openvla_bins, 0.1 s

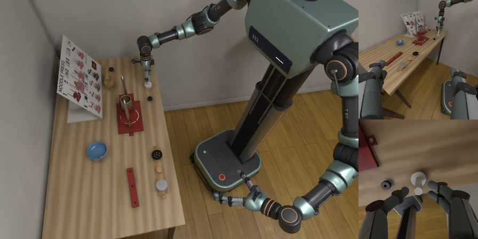R -191 -259 1418, -5 54 84, -1 -84 54, 38, tips 0 -28 145, 12 27 147, -12 27 146. L 193 254 916, -70 -30 64, 69 -52 51, 126, tips 0 75 145, 12 -74 147, -12 -74 147. Base. Camera 1152, 5 -54 -84

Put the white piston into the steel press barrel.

128 128 128 128 128 128 32 128 136 125 128 121 126 128 121 126 128 128 128 128 128 128 255 128 128 128 128 128 128 128 128 128 128 128 128
